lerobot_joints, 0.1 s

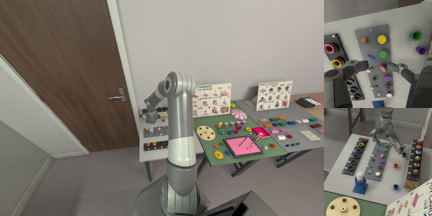R joints 36 39 25 105 -36 48 25, 572 -156 64, -1 0 -100, 80 -60 -1, 45, tips 0 -35 157, 30 124 157, 0 33 160, -30 124 157. Torso joints 747. Camera 12 110 825, 63 -41 -66, -54 -84 0
{"j1.pos": 36.3, "j2.pos": 38.6, "j3.pos": 24.5, "j4.pos": 105.3, "j5.pos": -35.7, "j6.pos": 48.3, "j7.pos": 25.3, "grip.pos": 29, "thumb_x.pos": 0.0, "thumb_y.pos": -35.1, "thumb_z.pos": 157.5, "index_x.pos": 30.3, "index_y.pos": 124.4, "index_z.pos": 157.3, "middle_x.pos": 0.0, "middle_y.pos": 32.7, "middle_z.pos": 160.4, "ring_x.pos": -30.3, "ring_y.pos": 124.4, "ring_z.pos": 157.3, "t1.pos": 747.4}

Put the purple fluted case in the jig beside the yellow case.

{"j1.pos": 38.6, "j2.pos": 39.1, "j3.pos": 27.6, "j4.pos": 105.6, "j5.pos": -39.1, "j6.pos": 48.5, "j7.pos": 10.9, "grip.pos": 29, "thumb_x.pos": 0.0, "thumb_y.pos": -35.0, "thumb_z.pos": 157.5, "index_x.pos": 30.3, "index_y.pos": 124.3, "index_z.pos": 157.4, "middle_x.pos": 0.0, "middle_y.pos": 32.8, "middle_z.pos": 160.3, "ring_x.pos": -30.3, "ring_y.pos": 124.3, "ring_z.pos": 157.4, "t1.pos": 747.4}
